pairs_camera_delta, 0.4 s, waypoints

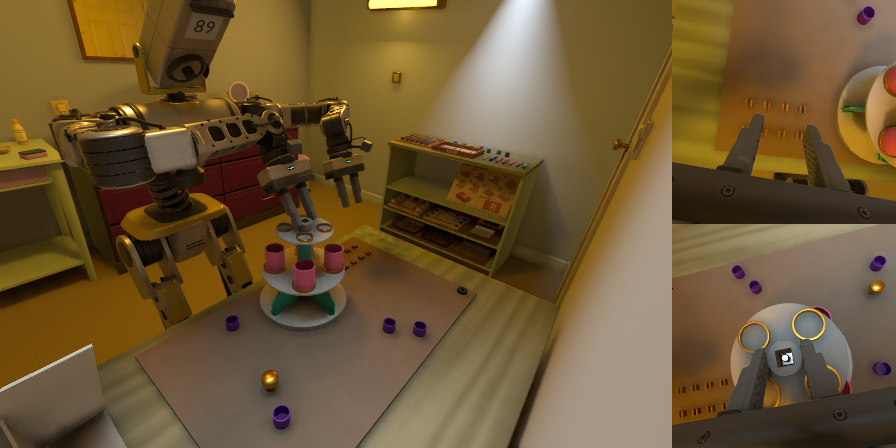R -68 -13 704, 39 92 5, -65 31 -69, 33. L 44 -64 906, 24 96 15, -72 28 -64, 40. Base. Camera 547, 6 -89 -46

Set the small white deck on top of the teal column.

R: position x=-1 y=+17 z=+9 grip=-6 | L: position x=+0 y=+0 z=+0 | base forward=+0 left=+0 turn_left=+0.0
